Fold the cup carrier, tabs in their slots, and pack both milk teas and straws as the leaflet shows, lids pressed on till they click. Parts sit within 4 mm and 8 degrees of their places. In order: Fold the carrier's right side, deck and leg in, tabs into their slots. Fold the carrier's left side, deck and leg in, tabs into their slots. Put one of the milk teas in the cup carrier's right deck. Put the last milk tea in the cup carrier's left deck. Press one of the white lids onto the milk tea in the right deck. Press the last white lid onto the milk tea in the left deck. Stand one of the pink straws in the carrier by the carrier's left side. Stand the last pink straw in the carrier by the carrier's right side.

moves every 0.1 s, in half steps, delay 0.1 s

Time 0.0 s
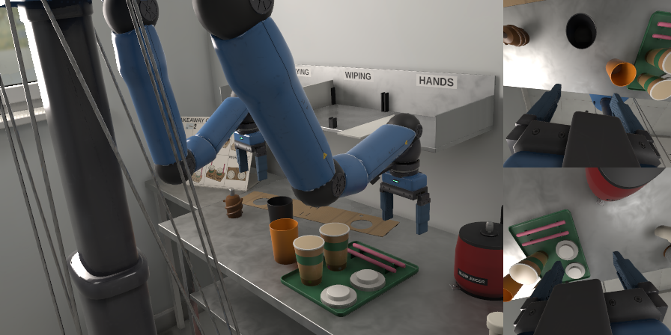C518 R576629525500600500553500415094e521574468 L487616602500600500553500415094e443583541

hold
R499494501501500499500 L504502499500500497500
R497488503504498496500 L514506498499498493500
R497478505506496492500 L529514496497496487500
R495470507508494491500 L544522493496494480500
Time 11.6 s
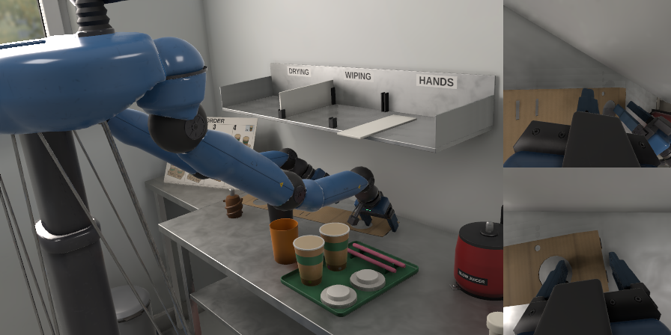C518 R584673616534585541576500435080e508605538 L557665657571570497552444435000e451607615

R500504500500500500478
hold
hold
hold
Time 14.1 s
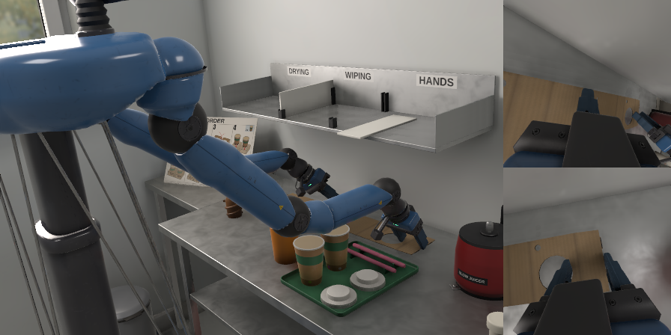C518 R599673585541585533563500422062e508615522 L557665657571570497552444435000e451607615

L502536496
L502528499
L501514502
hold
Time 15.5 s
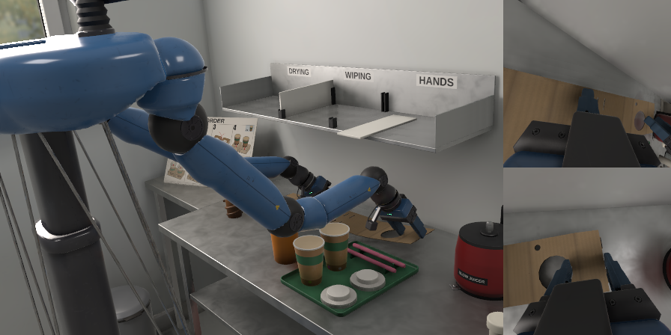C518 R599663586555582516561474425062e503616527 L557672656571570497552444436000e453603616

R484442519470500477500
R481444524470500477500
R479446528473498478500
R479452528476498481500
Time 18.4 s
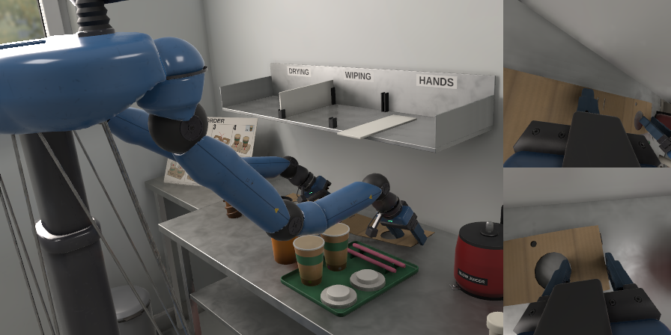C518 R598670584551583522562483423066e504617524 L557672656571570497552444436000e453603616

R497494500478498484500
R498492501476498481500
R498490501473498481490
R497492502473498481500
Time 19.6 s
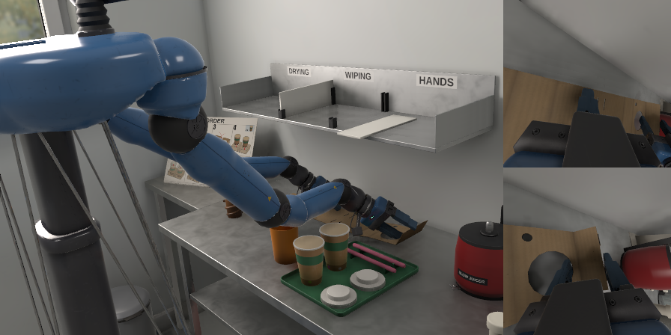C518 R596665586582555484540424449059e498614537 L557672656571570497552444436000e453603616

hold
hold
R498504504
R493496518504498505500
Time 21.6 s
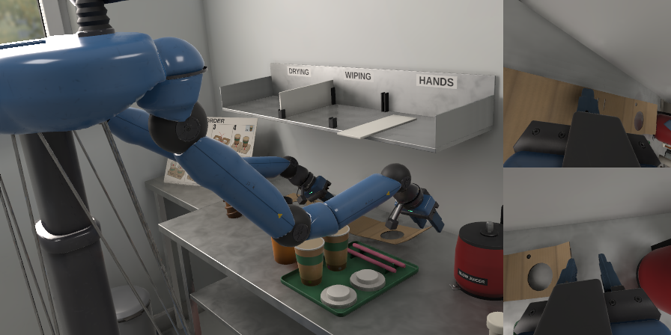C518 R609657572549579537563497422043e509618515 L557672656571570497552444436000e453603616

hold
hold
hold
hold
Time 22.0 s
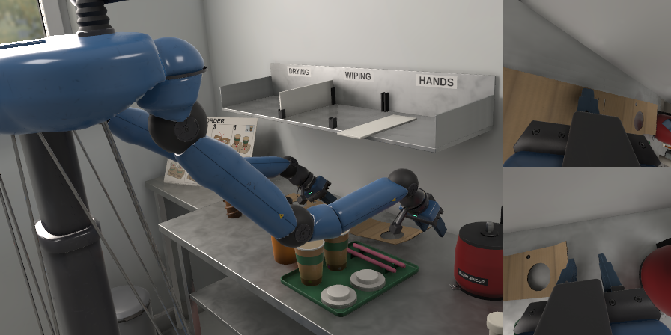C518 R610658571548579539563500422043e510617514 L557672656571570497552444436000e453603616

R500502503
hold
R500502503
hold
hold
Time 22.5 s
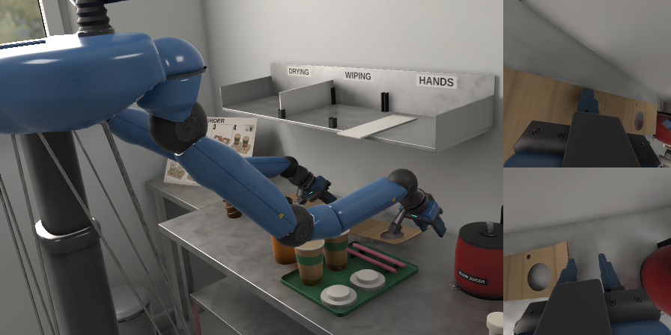C518 R610658572548579539563500422043e509617515 L557672656571570497552444436000e453603616

hold
R501506502496500505500
R501514502493500510500
R501524502489502516500
R498532501484502519500
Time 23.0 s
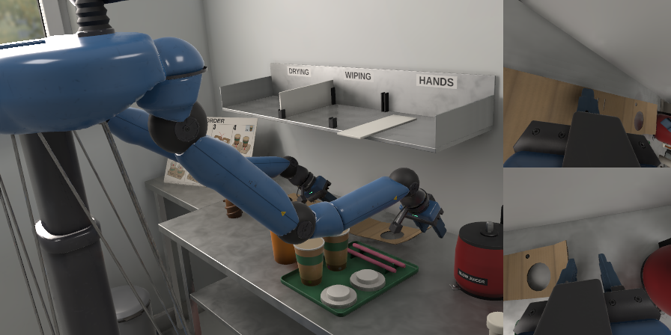C518 R610660572544582536563500422043e513614517 L557672656571570497552444436000e453603616

R496528505485500516500
R493520510490500513500
R483506520
R474492532
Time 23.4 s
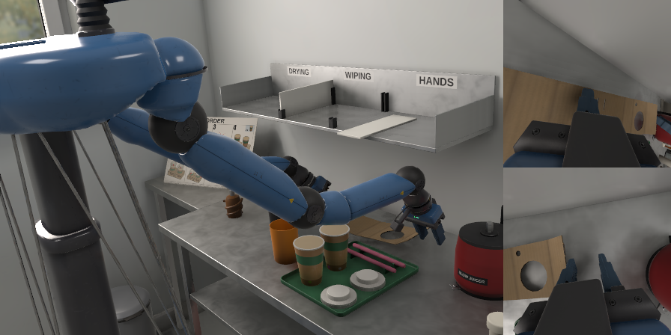C518 R609665574534590528562500422043e517609521 L557672656571570497552444436000e453603616

R469488536
R472486536502500499500
R477490530505500494500
R483494520510500487500
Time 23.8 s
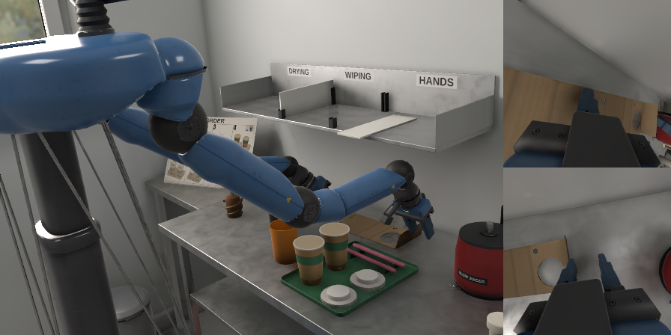C518 R602662581536589528562500422043e512612523 L557672656571570497552444436000e453603616

R488486514518500487500
R491470512524500489500
R491454512531502491500
R486444515534502495500
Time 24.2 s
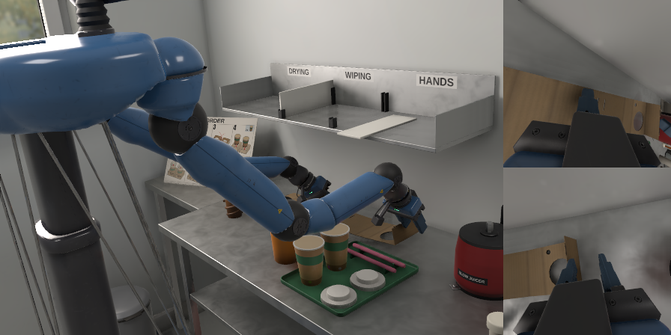C518 R600658584544580541562506422043e505619518 L557672656571570497552444436000e453603616

R481444522532502503500
R477450530533502510500
R475458534530502517500
R471466537528500521500
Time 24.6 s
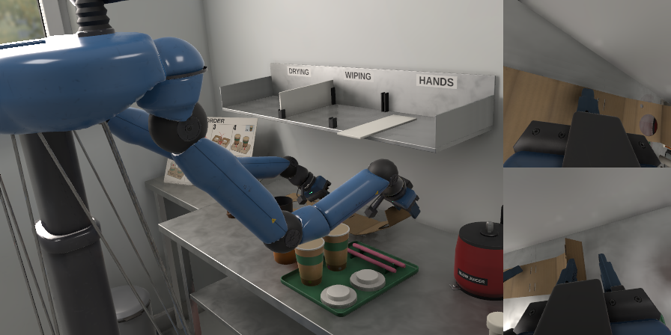C518 R595646589542569559560528425043e503621516 L557672657571570497552444436000e453603616

R463468548528500521500
R457472555526500521500
R451476562520498517500
R451480565517498512500
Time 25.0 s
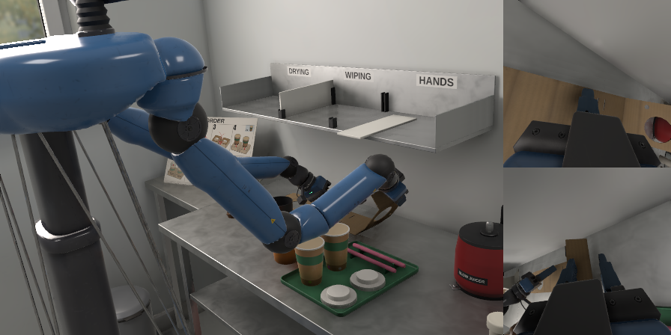C518 R588640598533563570554549431043e502622517 L557672657571570497552444436000e453603616

R451490565513500510500
R450498563509500508500
R450504563508500507500
R451512562506500505500
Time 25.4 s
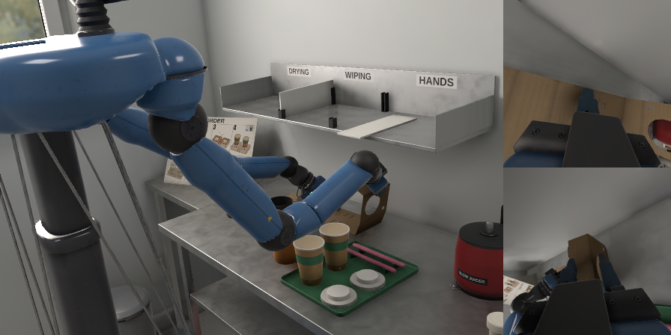C518 R575637614527557577549561437043e498622521 L557672657571570497552444436000e453603616

R453522561506498505500
R456530558503496508500
R460536553498490514500
R463540548496484521500
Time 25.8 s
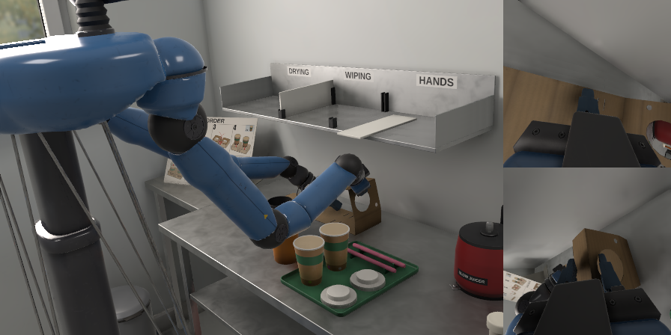C518 R565642627522556579547565440043e496621526 L557672656571570497552444436000e453603616

R471538537494482519500
R478530524496486515500
R487518512497492510500
R496508505498496504497
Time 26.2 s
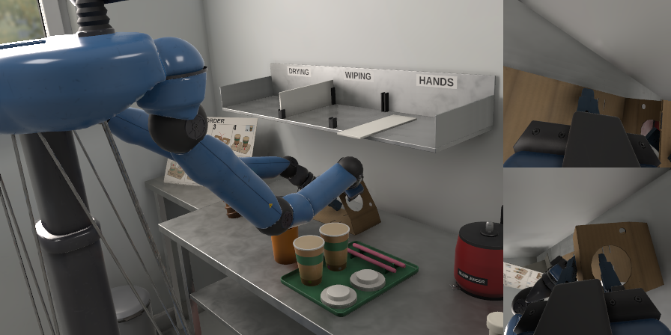C518 R559650634506561579545570444043e500616531 L557672657571570497552444436000e453603616

hold
R502502503
hold
R502502503500500500497
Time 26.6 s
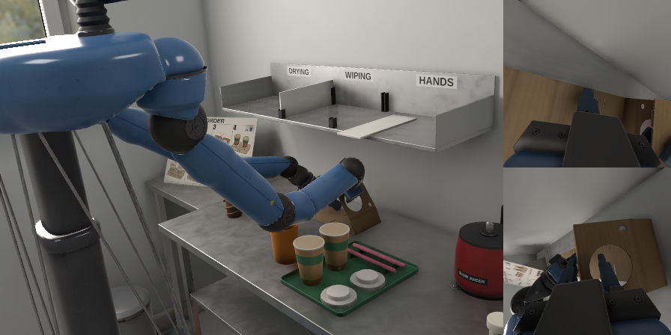C518 R559650635504561579545570444040e500615532 L557672656571570497552444436000e453603616

R502502503
R501502504500500500497
hold
R500500500500500500497
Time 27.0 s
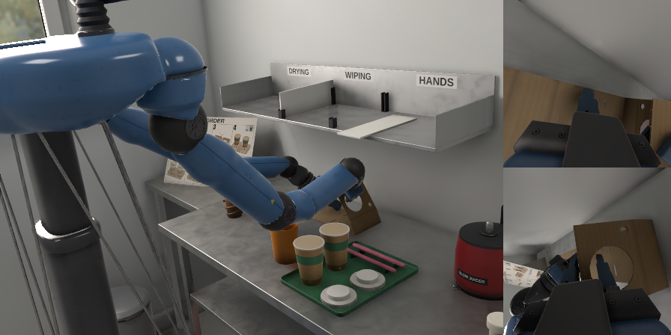C518 R559650635504561579545570444034e500615532 L557672656571570497552444436000e453603616

hold
R500502500500500500497
hold
R500502500499500498497
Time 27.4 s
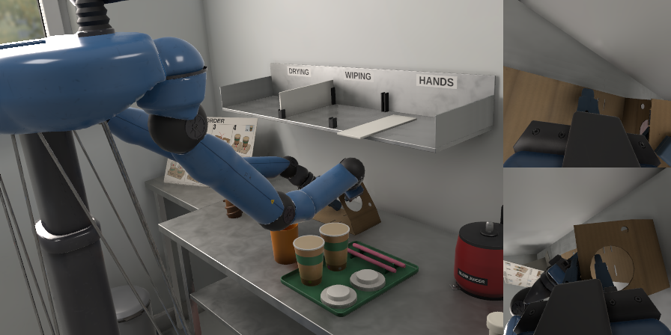C518 R559650635504561579545570444029e500615532 L557672656571570497552444436000e453603616

hold
R500502500500500500497
hold
R502500499500500500497
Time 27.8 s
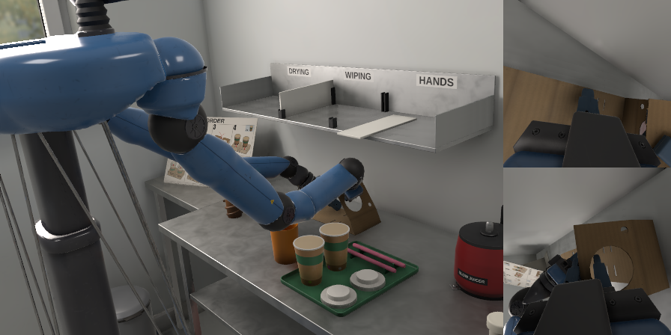C518 R559650635505561579545569444024e500615532 L557672656571570497552444436000e453603616

hold
R501502502500500500497
hold
hold
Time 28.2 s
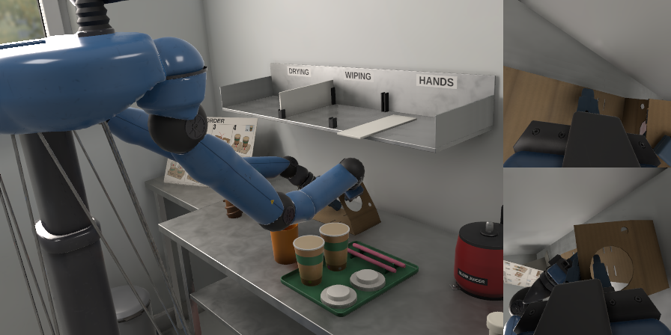C518 R559650635505561579545569444024e500615532 L557672656571570497552444436000e453603616

hold
R500506503495502496500
R496510505490502493500
R496516508482502489500
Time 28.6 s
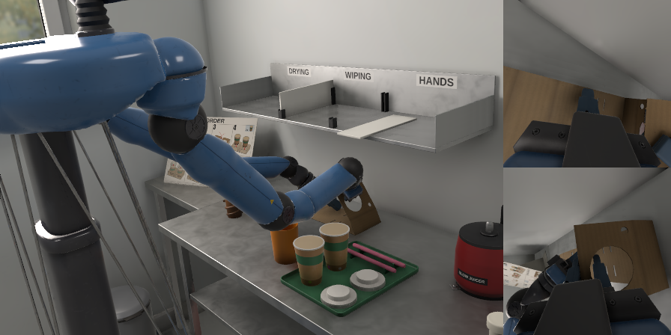C518 R559651636507564577547566441024e500615533 L557672656571570497552444436000e453603616

R496520505475502484500
R500522500473500481500
R505522496472500479500
R507528492472502479497
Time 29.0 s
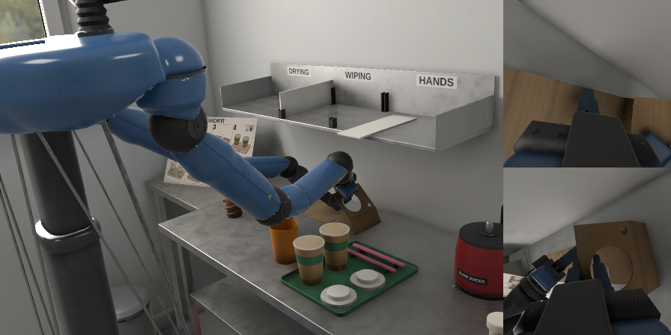C518 R558655636517576563555546430024e498613538 L557672656572570497552444436000e453603616

R507532492472502479500
R505542496472500479500
R503548498473500478500
R503542498476502481500
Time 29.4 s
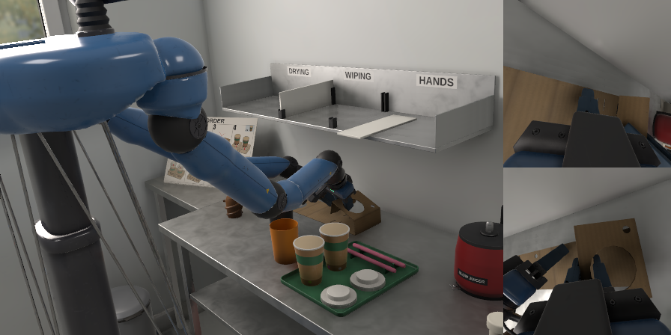C518 R559662635529583548561523424024e496611542 L557672656571570497552444436000e453603616

R502536499478502484500
R502524499485502486500
R500514500491502492500
R500506500
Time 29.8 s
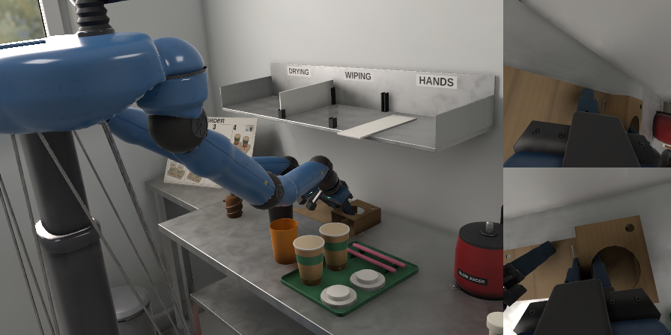C518 R560669635539585535562503421023e495606548 L557672656571570497552444436000e453603616

hold
R500500500500500500500
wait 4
R500502500
R500504500499502498500
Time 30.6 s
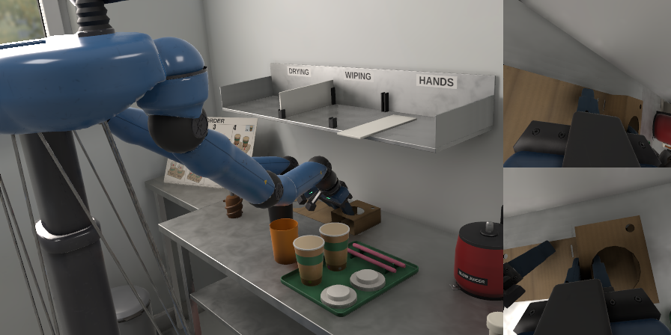C518 R560669635540585535562503422023e495606548 L557672656571570497552444436000e453603616

R500506500
R500508500
R500506500500500500500
hold
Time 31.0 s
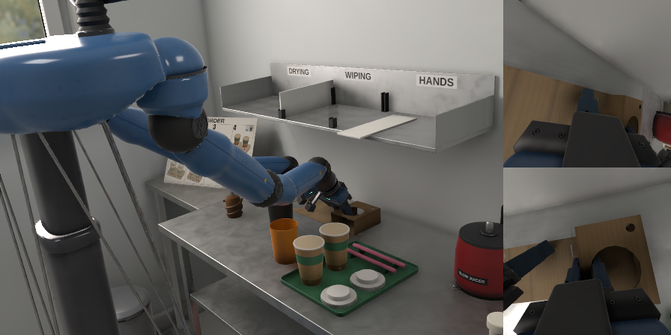C518 R560670635540585534562502421023e495606548 L557672656571570497552444436000e453603616

hold
R501500502
hold
hold
hold
R500500500500500500508
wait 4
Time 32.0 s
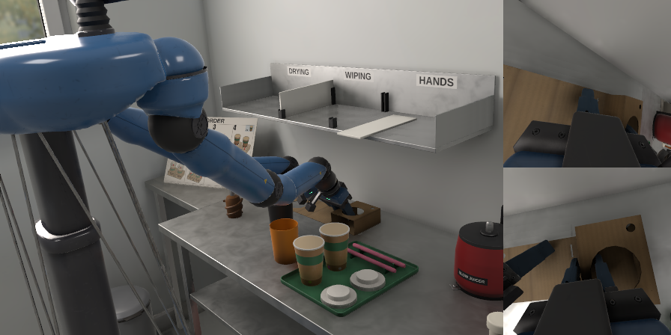C518 R560670635540585534562502421031e495606548 L557672656571570497552444436000e453603616

hold
hold
hold
R503500500
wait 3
R492486493 L494492502
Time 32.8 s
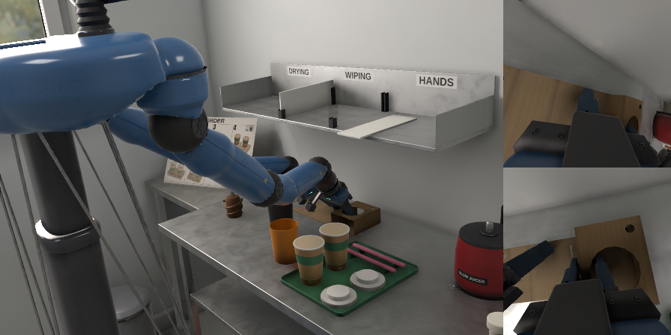C518 R560670635540585534562502421031e495606548 L557672656571570497552444436000e453603616

R484470485 L487478510501500502500
R476456481 L483470533508502507500
R477448480 L477470553515502514540
R495458486507502502500 L456470561520502517540
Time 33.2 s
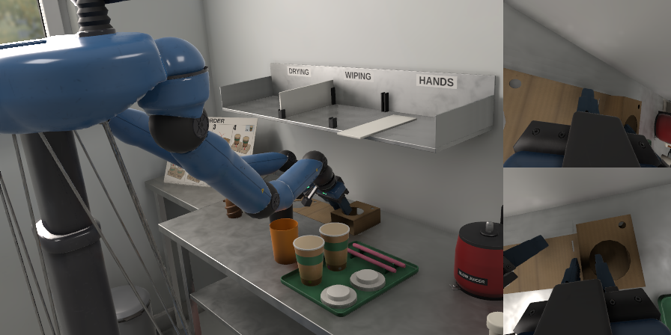C518 R556661631540585534562502421031e490613543 L554667663567574501555451432000e451605617

R515476496515502506500 L431474562522502519540
R531484501521502512500 L417482560524502519540
R537488502529502515500 L415488560524502519540
R544486502532504516500 L415496560524502519540
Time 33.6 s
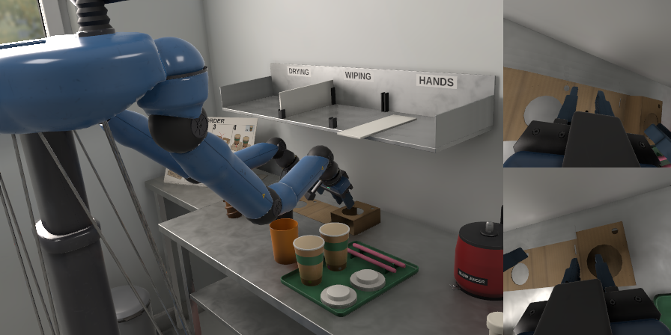C518 R561657631534582547560520422031e494614539 L537662677557581513559471424049e442612617

R550486500532504516469 L417498563524502519531
R554484499531504514500 L419498559524502519500
R552484499530502513500 L424498552523500517500
R537486499523502510500 L443500541517500512500
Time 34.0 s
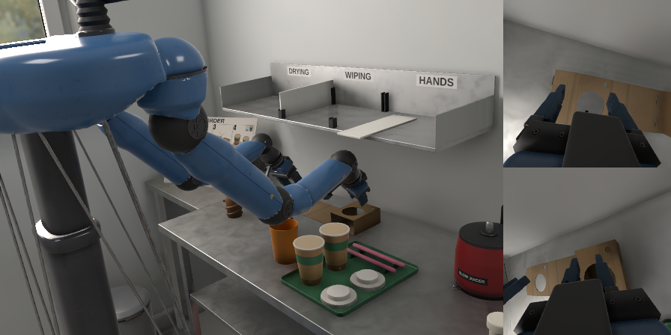C518 R572654631527572564554543428020e501612536 L519662690545584528561494421080e435617617

R523492497515502506500 L464500525509502508500
R512496499 L481498514506500505500
R503498500503500500500
L499500498500500500500
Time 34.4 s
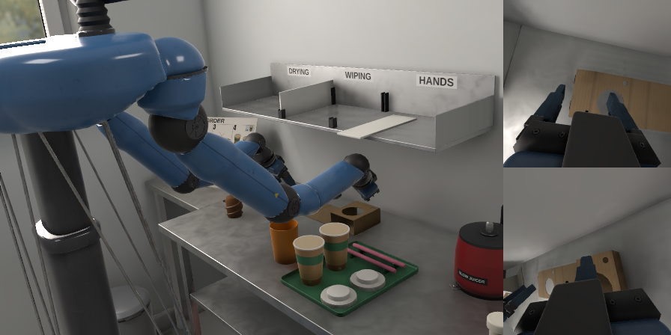C518 R576653631525568568552550431000e504611535 L514662693542585532560500420080e434618617

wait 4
R499498498
hold
hold
hold
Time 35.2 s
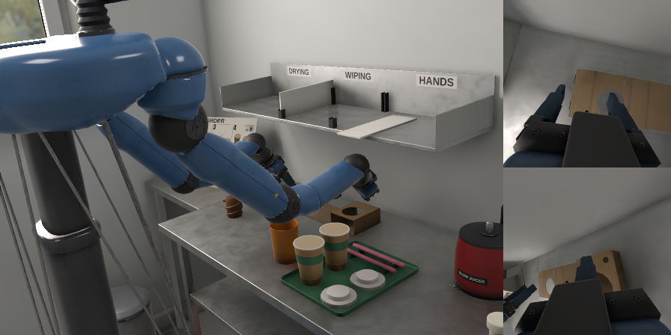C518 R575652631525568568552550431000e503612534 L514662693542585532560500420080e434618617

R500510500 L500516500
R501522502 L500534500
R500528503 L502542499
R500526503 L502540499
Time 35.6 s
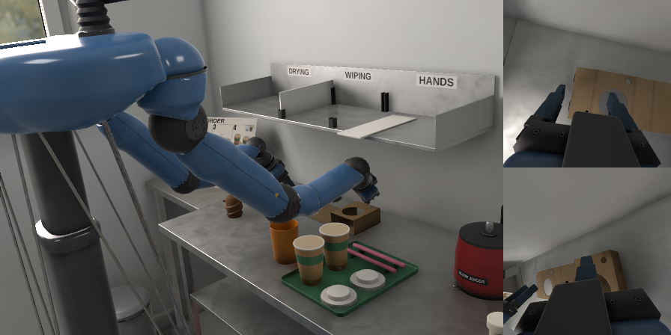C518 R576656631525568568552550431000e504611535 L514668693542585532560500420080e434618617

R500520500 L500534500
R500514500 L497524500
R499510498 L499512498
hold
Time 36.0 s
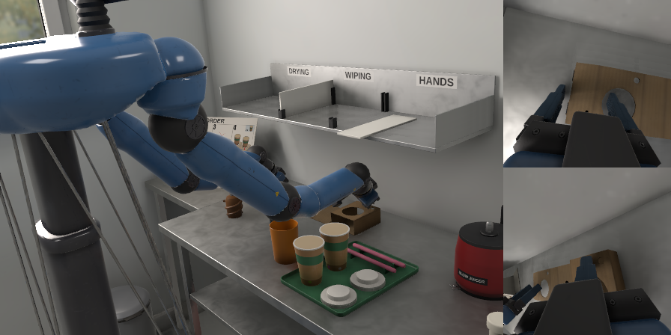C518 R576659631526568569552550431000e504611535 L514673693543585532560500420080e434618617

R499508498 L500504500
hold
L500504500498500501478
hold
hold
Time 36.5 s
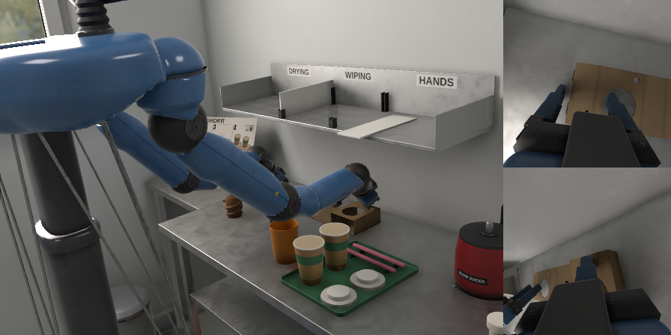C518 R576659631526568569552550431000e504611535 L514673693542585532560500420080e434618617

hold
hold
hold
L500502500
L502496499504500502500
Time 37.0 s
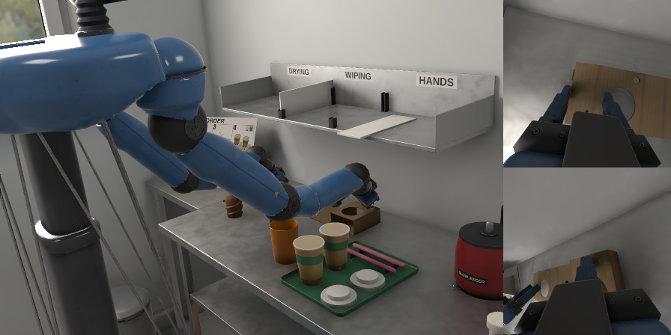C518 R576659631526568569552550431000e504611535 L514673693542585532560500420062e434618617

L502488499510500507500
L504472499517500512500
L505458496523500517500
L507448492526500521500
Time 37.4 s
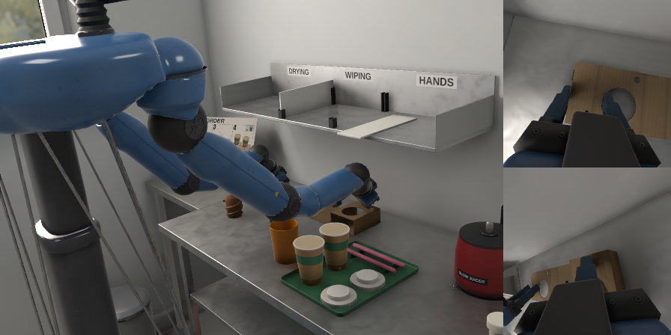C518 R576659631526568569552550431000e504611535 L514670693538584538560509421062e435618615

L510444490527500522500
L513442488530500523500
L517440482530500523500
L520442477529500521500
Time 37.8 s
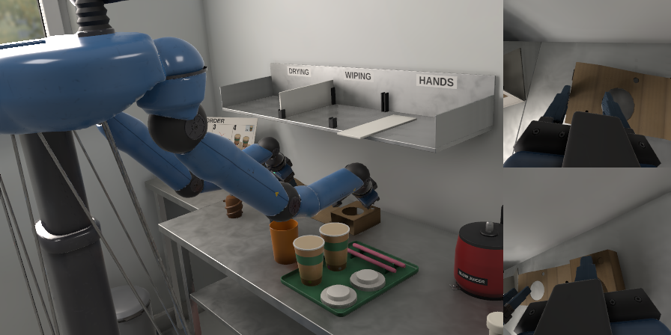C518 R576659631526568569552550431000e504611535 L517657690522578559556539427062e440618608

L522446473529500521500
L523454470524500519500
L519464476518500514518
L506494495504500505500
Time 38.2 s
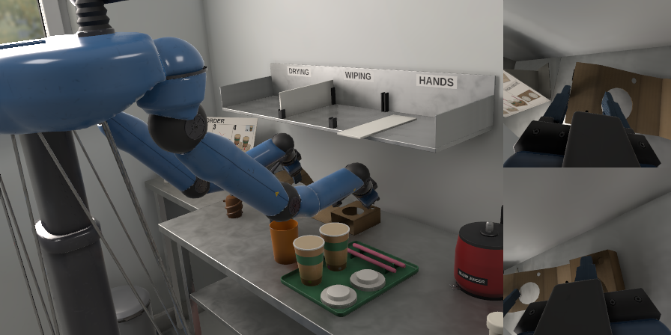C518 R576659631526568569552550431000e504611535 L520646685512568572549559436062e444617604

L491524514491500494500
L482544526482500486500
L478554527477500482500
L480554523474502479500
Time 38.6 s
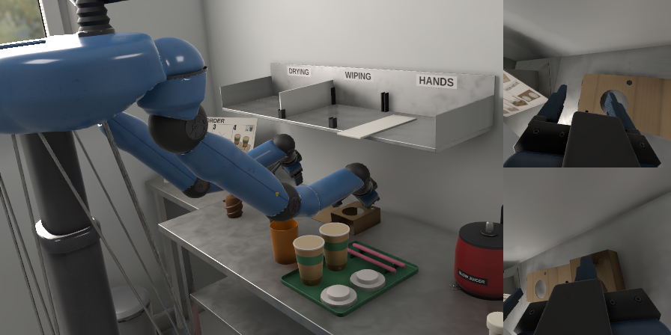C518 R576659631526568569552550431000e504611535 L519651687515572568551553433080e442618607

L482550519474502479500
L485546514476500481500
L487544510476500481500
L490542507478500484500
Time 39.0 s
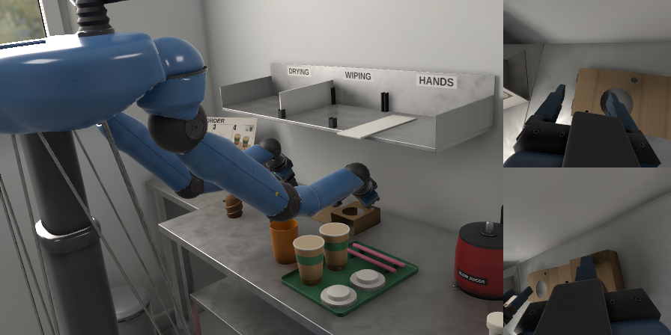C518 R576659631526568569552550431000e504611535 L515662691527581553557531424080e436620611

L492540503482500486500
L494532502486500488500
L496522501490500493500
hold
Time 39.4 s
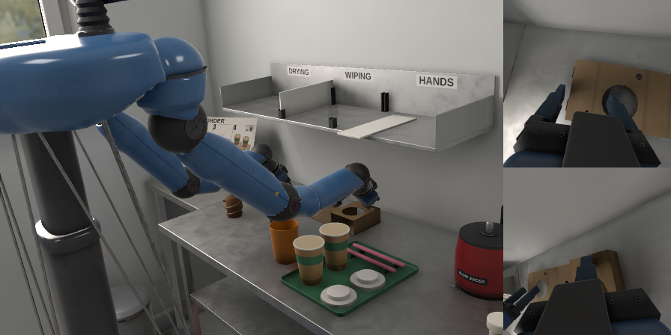C518 R576659631526568569552550431000e504611535 L513670692535584543560515421080e434620613

L500502500
hold
hold
L501500502499500498480
hold
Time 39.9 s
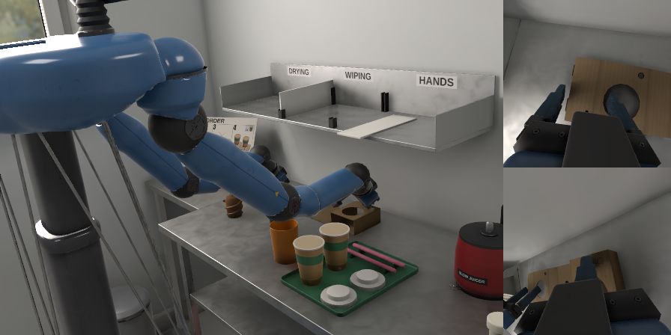C518 R576659631526568569552550431000e504611535 L513670692535584541560514421080e434620613

L500500500500500500500
hold
hold
hold
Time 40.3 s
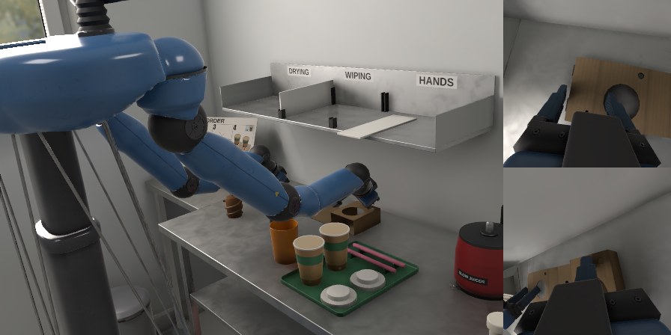C518 R576659631526568569552550431000e504611535 L513670692535584541560513421067e434620613

hold
hold
L502500499502502503504
L503498500506502505500
